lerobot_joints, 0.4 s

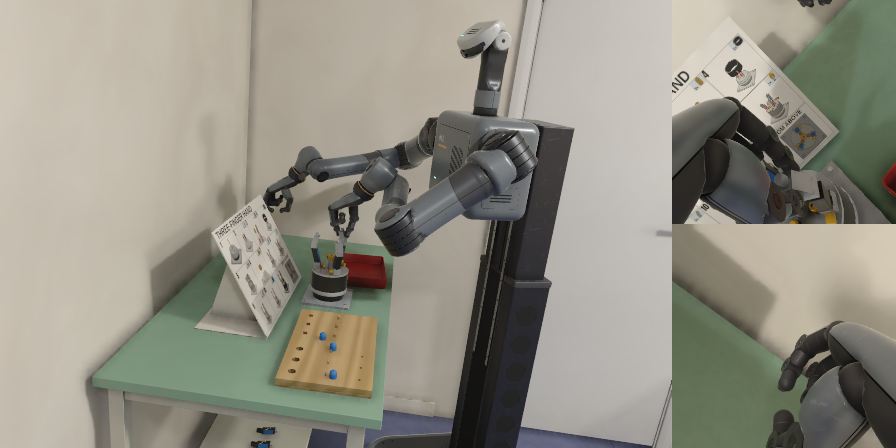R joints -6 68 -9 108 38 -56 47, 527 -479 169, -1 0 -100, 94 -33 -1, 7, tips 17 30 107, 25 63 109, 6 44 75, -13 40 67. L joints 53 14 -82 117 18 -91 77, 359 -176 200, -2 2 -100, -88 48 3, 4, tips 16 -32 123, 25 -59 125, 6 -45 63, -14 -43 56. Torso joints 760. Base. Camera 692 1313 679, -20 -94 -29, -98 18 8
{"right_j1.pos": -6.4, "right_j2.pos": 68.2, "right_j3.pos": -8.7, "right_j4.pos": 108.4, "right_j5.pos": 38.5, "right_j6.pos": -56.2, "right_j7.pos": 47.4, "right_grip.pos": 7, "right_thumb_x.pos": 17.0, "right_thumb_y.pos": 29.8, "right_thumb_z.pos": 107.3, "right_index_x.pos": 25.4, "right_index_y.pos": 62.9, "right_index_z.pos": 108.6, "right_middle_x.pos": 5.6, "right_middle_y.pos": 43.5, "right_middle_z.pos": 74.6, "right_ring_x.pos": -13.1, "right_ring_y.pos": 40.4, "right_ring_z.pos": 66.6, "left_j1.pos": 52.9, "left_j2.pos": 13.8, "left_j3.pos": -81.8, "left_j4.pos": 116.7, "left_j5.pos": 18.0, "left_j6.pos": -90.8, "left_j7.pos": 77.5, "left_grip.pos": 4, "left_thumb_x.pos": 16.2, "left_thumb_y.pos": -31.6, "left_thumb_z.pos": 123.4, "left_index_x.pos": 24.6, "left_index_y.pos": -59.0, "left_index_z.pos": 125.4, "left_middle_x.pos": 5.6, "left_middle_y.pos": -45.0, "left_middle_z.pos": 63.3, "left_ring_x.pos": -13.6, "left_ring_y.pos": -43.1, "left_ring_z.pos": 56.3, "t1.pos": 759.9, "forward.pos": 0.0, "left.pos": 0.0, "turn_left.pos": 0.0}

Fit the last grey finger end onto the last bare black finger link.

{"right_j1.pos": -6.4, "right_j2.pos": 68.2, "right_j3.pos": -8.7, "right_j4.pos": 108.5, "right_j5.pos": 38.5, "right_j6.pos": -56.2, "right_j7.pos": 47.5, "right_grip.pos": 7, "right_thumb_x.pos": 16.9, "right_thumb_y.pos": 29.9, "right_thumb_z.pos": 107.3, "right_index_x.pos": 25.3, "right_index_y.pos": 63.0, "right_index_z.pos": 108.5, "right_middle_x.pos": 5.6, "right_middle_y.pos": 43.5, "right_middle_z.pos": 74.7, "right_ring_x.pos": -13.1, "right_ring_y.pos": 40.4, "right_ring_z.pos": 66.7, "left_j1.pos": 52.4, "left_j2.pos": 14.1, "left_j3.pos": -82.4, "left_j4.pos": 116.2, "left_j5.pos": 17.1, "left_j6.pos": -89.8, "left_j7.pos": 77.7, "left_grip.pos": 0, "left_thumb_x.pos": 19.4, "left_thumb_y.pos": -42.8, "left_thumb_z.pos": 120.3, "left_index_x.pos": 23.6, "left_index_y.pos": -45.9, "left_index_z.pos": 120.7, "left_middle_x.pos": 5.6, "left_middle_y.pos": -45.1, "left_middle_z.pos": 63.3, "left_ring_x.pos": -13.5, "left_ring_y.pos": -43.2, "left_ring_z.pos": 56.3, "t1.pos": 759.9, "forward.pos": 0.0, "left.pos": 0.0, "turn_left.pos": 0.0}
